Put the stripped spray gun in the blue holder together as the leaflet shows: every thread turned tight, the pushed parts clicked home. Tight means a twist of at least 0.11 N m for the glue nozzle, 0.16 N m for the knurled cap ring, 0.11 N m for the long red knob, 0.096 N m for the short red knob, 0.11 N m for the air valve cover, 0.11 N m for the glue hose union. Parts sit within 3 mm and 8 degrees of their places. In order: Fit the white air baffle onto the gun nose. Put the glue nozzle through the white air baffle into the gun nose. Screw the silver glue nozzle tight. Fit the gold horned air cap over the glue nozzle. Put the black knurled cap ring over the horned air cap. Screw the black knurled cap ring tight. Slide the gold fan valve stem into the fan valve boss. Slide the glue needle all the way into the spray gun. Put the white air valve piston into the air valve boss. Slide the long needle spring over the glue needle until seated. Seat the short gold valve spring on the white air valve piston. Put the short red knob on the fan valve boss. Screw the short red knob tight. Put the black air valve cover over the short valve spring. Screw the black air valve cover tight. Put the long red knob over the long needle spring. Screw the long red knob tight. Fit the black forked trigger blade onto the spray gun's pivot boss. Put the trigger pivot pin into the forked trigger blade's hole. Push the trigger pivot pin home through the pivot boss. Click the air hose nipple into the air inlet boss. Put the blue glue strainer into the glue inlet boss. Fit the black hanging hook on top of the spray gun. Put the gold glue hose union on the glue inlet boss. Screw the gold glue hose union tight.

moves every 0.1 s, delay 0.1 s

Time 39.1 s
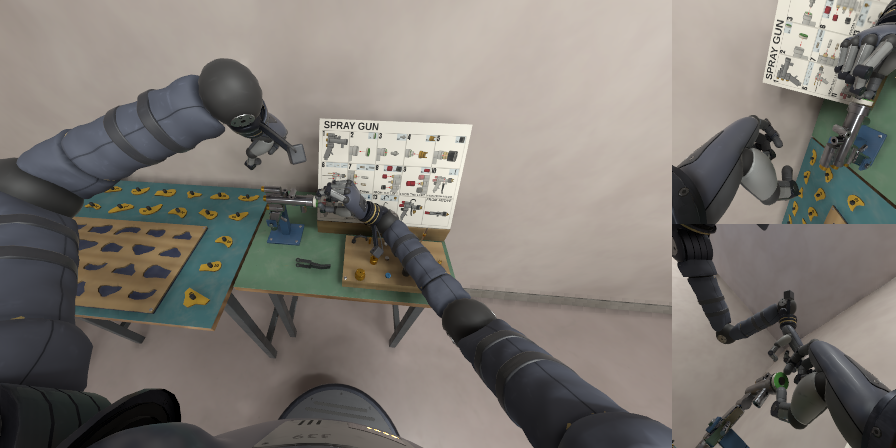C547 R487592355401499514498403475011t517528607i518564609m506544568r490541560l478540554e563610286 L459567361453585524455500411017t517476606i517430607m506457575r490460566l478461560e396549309

R497500500
R497499500
R497500500
R497500500r500500501
Ri501495497
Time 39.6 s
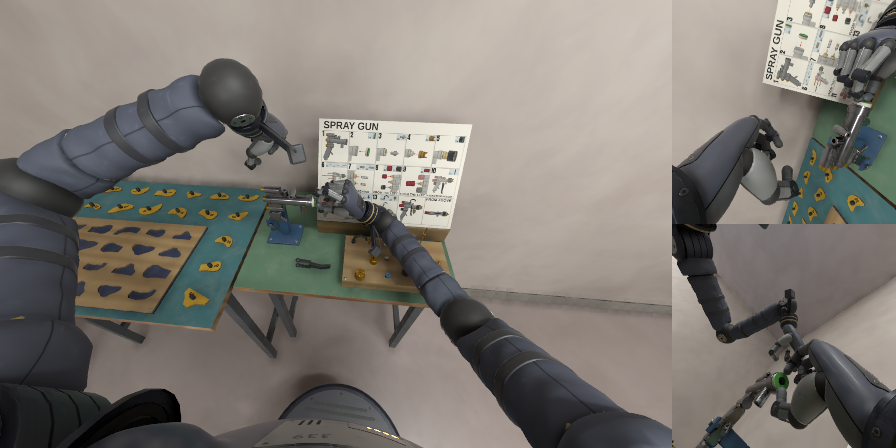C547 R485592355401498514498403475011t517528607i518564608m506544568r490541560l478540554e561610286 L459567361453585524455500411017t517476606i517430607m506457575r490460566l478461560e395549309

Rt499503498i501494497m500500499r500501499l501500499
Rm500500498l501501499
Rt499504498i501493497m500500497r500501498l500501498
Rr500501498
Rt499505498i501492497m500500498
R496500500500501501500t499509496i502488494
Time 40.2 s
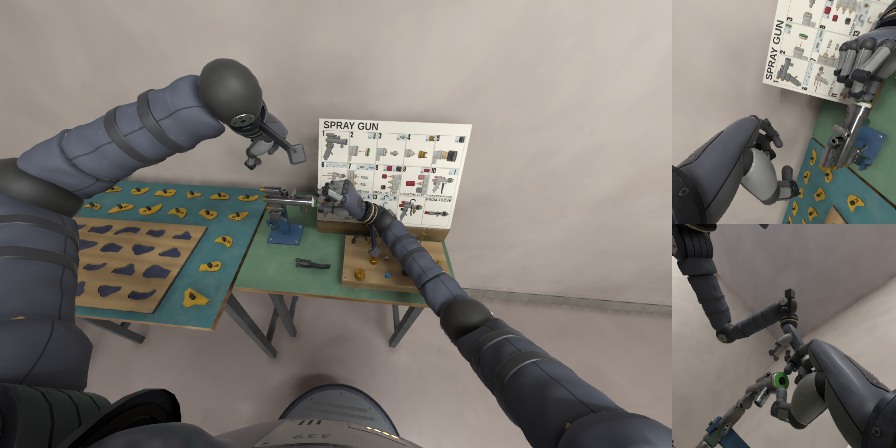C547 R485592355401498514498403475012t517528607i518564608m506544565r490543558l478541553e562610286 L459567361453585524455500411017t517476606i517430607m506457575r490460566l478461560e395549309

R494500500t500511496i503487494r499500499l500501499
R492500500500501501500
R491500500m500501499r500500499
R489500500
R488500499 L497500500500500500500
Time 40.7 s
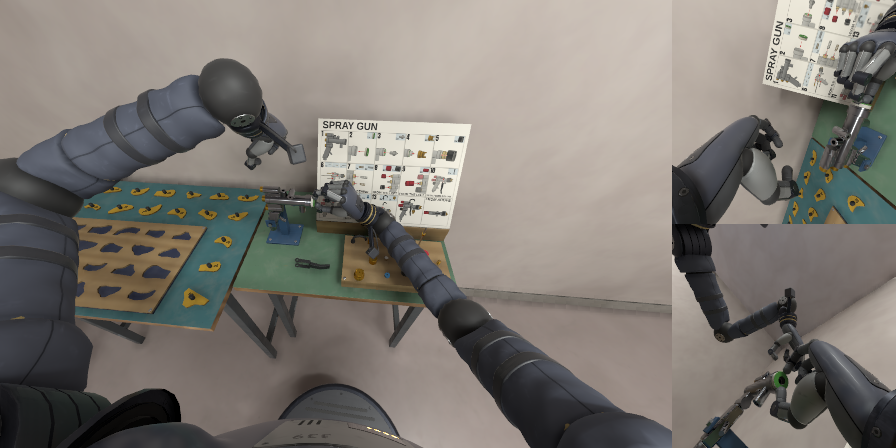C547 R484592355401497515499403475012t518528607i519564608m506545563r490543557l478542552e560611285 L459567361453585524455500411017t517476606i517430607m506457575r490460566l478461560e395549309

R488500499
R490500499
R494500499t500511496r500501499
R498500498
R499500498
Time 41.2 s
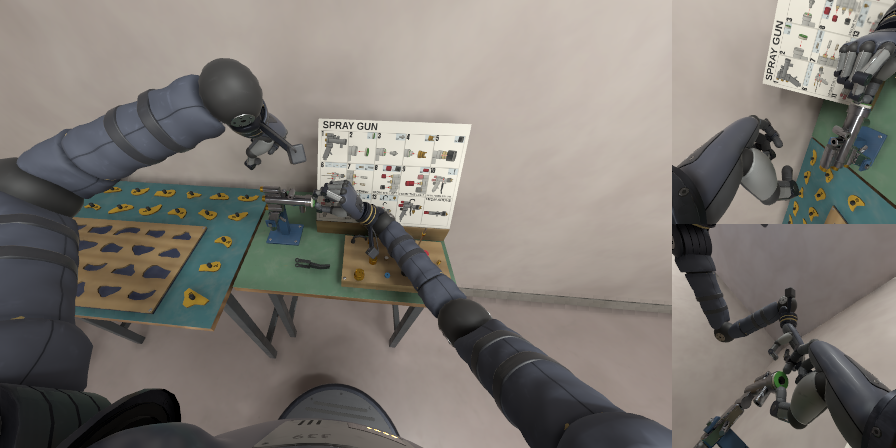C547 R485592355401497515499403475012t518528607i519564608m506545563r490543556l478542551e560611285 L459567361453585524455500411017t517476606i517430607m506457575r490460566l478461560e395549309

hold
hold
R500500499
hold
hold
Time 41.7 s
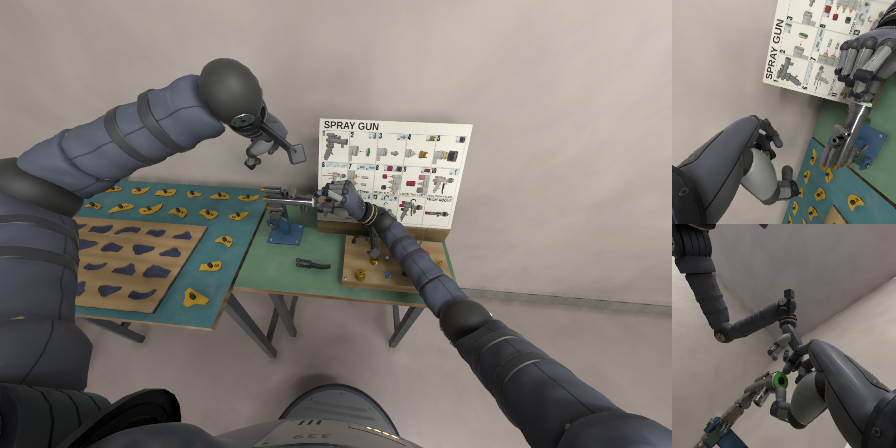C547 R486592355401497515499403475012t518528607i519564609m506545563r490543556l478542551e561611285 L459567361453585524455500411017t517476606i517430607m506457575r490460566l478461560e396549309

hold
R500500500
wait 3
Ri501488494
Rt500505497i500494497
Rt500499500i501500500
Rt500498500i500502500
Rt500496501i500503500
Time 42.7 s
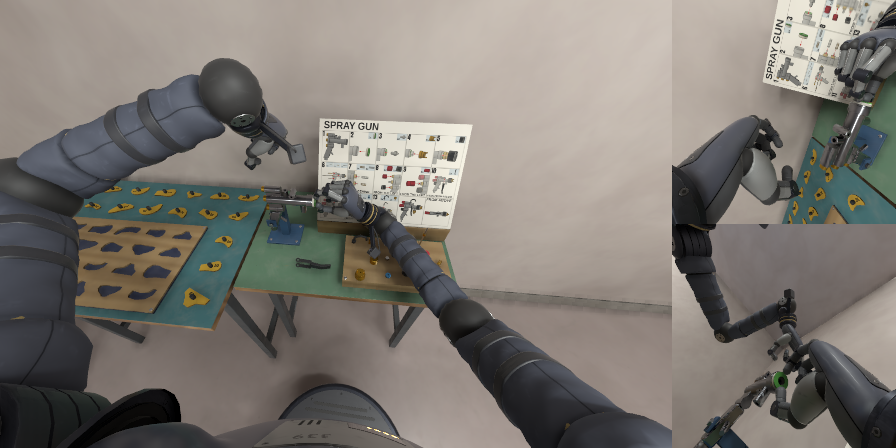C547 R486592355401497515499403475012t518528607i519564609m506545563r490543556l478542551e561611285 L459567361453585524455500411017t517476606i517430607m506457575r490460566l478461560e396549309

Rt499495500i499507500m500500501r500499501l500500501
Rt499496499i499507499m500499505r500498503l501498503
Ri498505499m500498507r500496505l501497505
Rm500498508r500498506l500499504
Rm500500506l500500503
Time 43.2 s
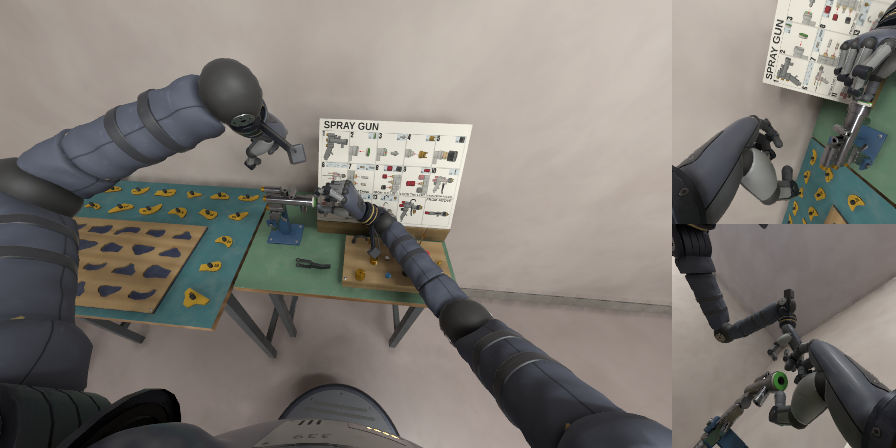C547 R486592355401497515499403475021t517522607i518572608m506544567r490541559l478540554e561611285 L459567361453585524455500411017t517476606i517430607m506457575r490460566l478461560e396549309

Rt500501500i500499500m500500504r500500505l501500504
R504499498497503498500t500502499i500498499l501499503
R510499497493507495500t500505498i501495498m500500499r500500501l501500501
R515500496488510493500t500502500i500498500m500500501r500500501l500500501
R517500496484513491500t500505499i500495499m500500498r500501498l500500499
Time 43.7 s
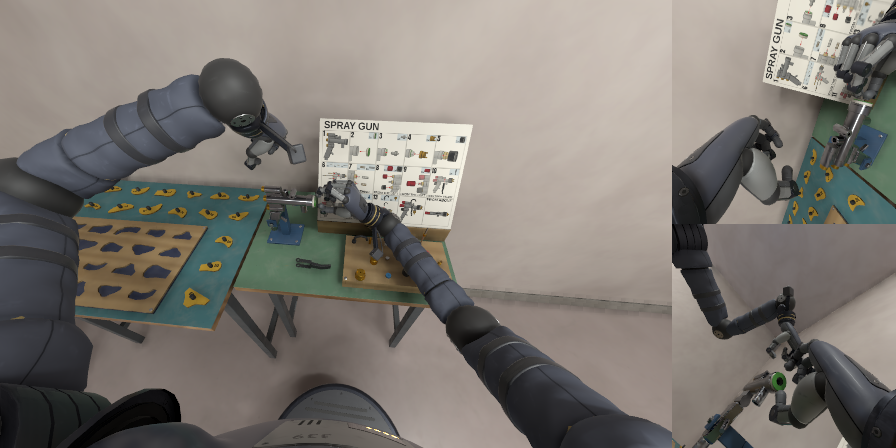C547 R488592355402502520494402480018t517524606i517570607m506543573r490540566l479539559e566613281 L459567361453585524455500411017t517476606i517430607m506457575r490460566l478461560e396549309

R518500497482515489500t500499501i500499501m500500501r500500501l500499500
R518501497481516489500t500504499i501495499m500500498r500500498l500500498
R519502498481515490500t500498501i500502501m500500502r500500501l500500501
R521503499481515491500
R524503499481516492500
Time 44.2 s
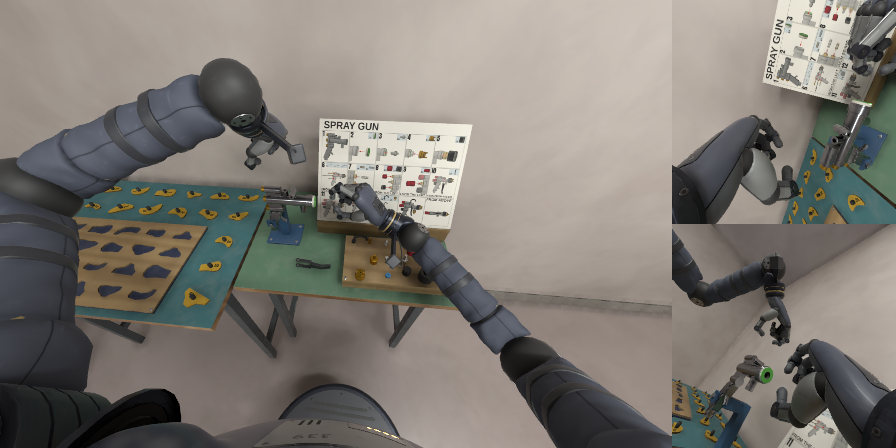C547 R498594354413530540475405518012t517528605i518565607m506543573r490540565l479539558e589615269 L459567361453585524455500411017t517476606i517430607m506457575r490460566l478461560e396549309

R525504498481516492500
R527506498480515492500
R529508498480515492500
R532509498480516493500
R534510497480517493500
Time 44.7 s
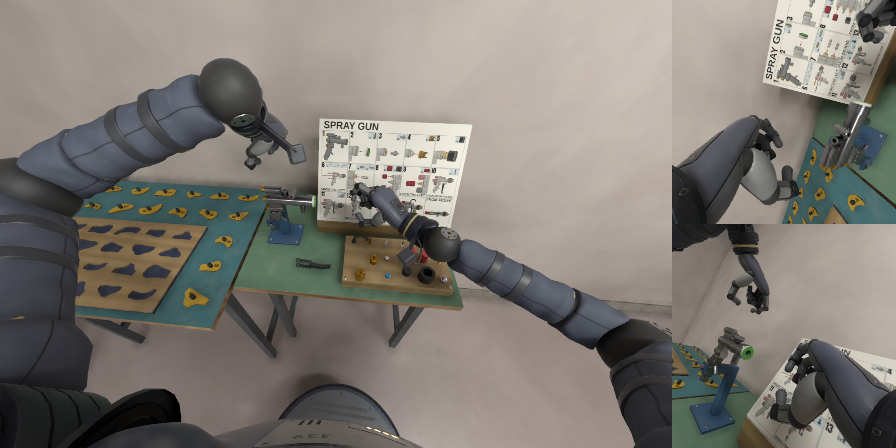C547 R512598353432558546473423558016t517525606i517568608m506543574r490540566l479539560e615590270 L459567361453585524455500411017t517476606i517430607m506457575r490460566l478461560e396549309

R536512494480517493500
R538513492480517493500
R539514490481517494500
R539514488481517494500
R540515485482518494500e511479488
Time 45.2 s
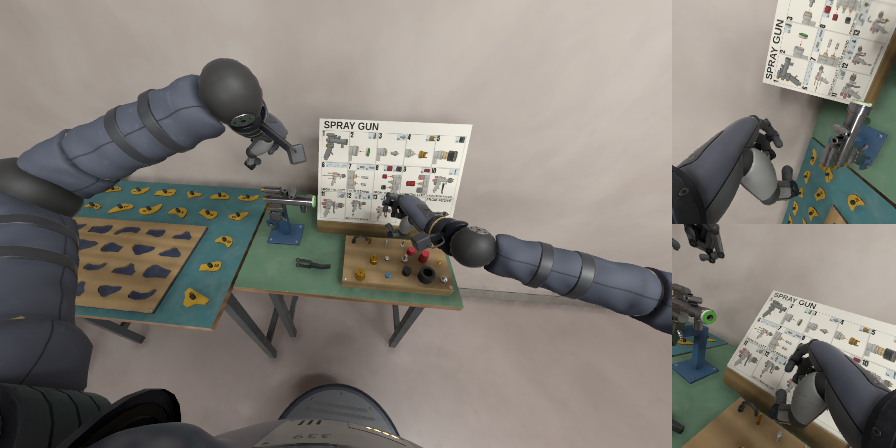C547 R534606349454580538491453588016t517525606i517569608m506543574r490540566l479539560e626568267 L459567361453585524455500411017t517476606i517430607m506457575r490460566l478461560e396549309

R541516483482519494500
R540517480483519494500
R540517477484519493500
R538517476485519492500
R534517476486519492500e503495495
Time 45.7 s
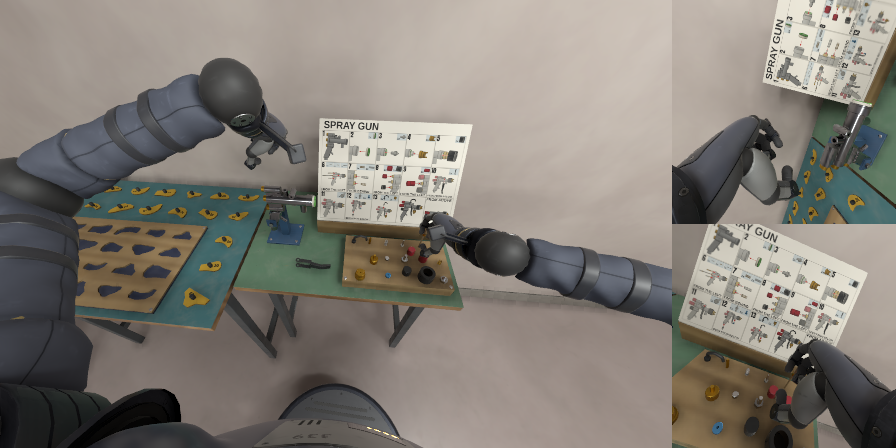C547 R557616337474594522522484596016t517525606i517569608m506543574r490540566l479539560e631561259 L459567361453585524455500411017t517476606i517430607m506457575r490460566l478461560e396549309

R528516478488518492500
R522515481490516491500 L499500500
R515516485491515491500
R509516491491514491500
R504514496493510493500
